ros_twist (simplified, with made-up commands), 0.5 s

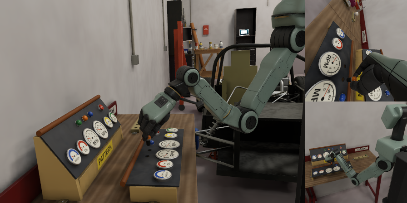R 693 282 111, 39 -29 -87, 61 79 1, 5, tips 20 39 149, 21 72 150, 9 54 76, -14 52 68. Base. Camera 629 1192 450, 5 -97 -23, -100 -3 -5

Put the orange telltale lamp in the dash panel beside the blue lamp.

twist: {linear: {x: -0.002, y: 0.008, z: -0.015}, angular: {x: 0.01, y: 0.00, z: 0.01}}
gripper: {position: 0.000}
thumb: {thumb_x: 0.000, thumb_y: 0.000, thumb_z: 0.000}
index: {index_x: 0.000, index_y: 0.000, index_z: 0.000}
middle: {middle_x: 0.000, middle_y: 0.000, middle_z: 0.000}
ring: {ring_x: 0.000, ring_y: 0.000, ring_z: 0.000}
cmd_vel: {linear: {x: 0.000, y: 0.000}, angular: {z: 0.000}}
